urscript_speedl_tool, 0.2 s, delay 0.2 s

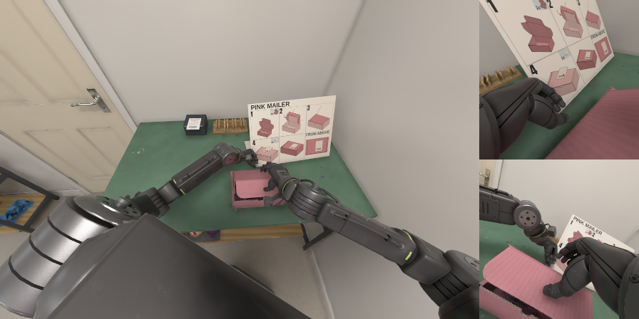R 86 471 301, -29 91 29, -6 -32 94, 54, tips 13 6 105, 18 72 106, 3 72 106, -11 74 102, -23 75 92. L 71 582 452, 51 85 -15, -28 0 -96, 11, tips 12 -28 104, 18 -51 105, 3 -51 106, -10 -51 102, -23 -53 92. Base. Head 28 50. Camera 647, 0 77 64, 100 0 0

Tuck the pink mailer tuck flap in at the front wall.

speedl(in_tool([-0.013, -0.008, 0.058, 0.00, 0.00, 0.00]), a=5) # right
rq_move(83) # right
set_thumb([0.000, 0.000, 0.000]) # right
set_index([0.000, 0.000, 0.000]) # right
set_middle([0.000, 0.000, 0.000]) # right
set_ring([0.000, 0.000, 0.000]) # right
set_little([0.000, 0.000, 0.000]) # right
speedl(in_tool([0.000, 0.000, 0.000, 0.00, 0.00, 0.00]), a=5) # left
rq_move(220) # left
set_thumb([0.000, 0.000, 0.000]) # left
set_index([0.000, 0.000, 0.000]) # left
set_middle([0.000, 0.000, 0.000]) # left
set_ring([0.000, 0.000, 0.000]) # left
set_little([0.000, 0.000, 0.000]) # left
set_base([0.000, 0.000, 0.00])
set_head([0.00, 0.00])
